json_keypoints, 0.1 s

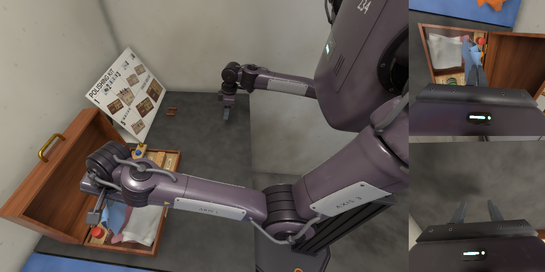R 383 -275 889, 9 1 -100, -16 99 -1, 50. L 628 265 1006, 41 5 -91, 91 8 41, 3. Base. Camera 301 431 1508, 18 -65 -74, -98 -21 -5
{"right": {"points": [373.0, -275.4, 1008.3, 388.7, -309.2, 889.0, 377.7, -240.0, 888.5]}, "left": {"points": [579.3, 259.0, 1115.3, 638.3, 265.7, 1010.4, 617.9, 264.0, 1001.2]}, "base": [0.0, 0.0, 0.000]}

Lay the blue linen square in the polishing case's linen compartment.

{"right": {"points": [372.7, -275.6, 1008.4, 388.4, -309.3, 889.0, 377.4, -240.2, 888.6]}, "left": {"points": [605.5, 262.3, 1107.7, 664.3, 269.0, 1002.8, 646.2, 267.4, 994.5]}, "base": [0.1, 0.0, 0.000]}
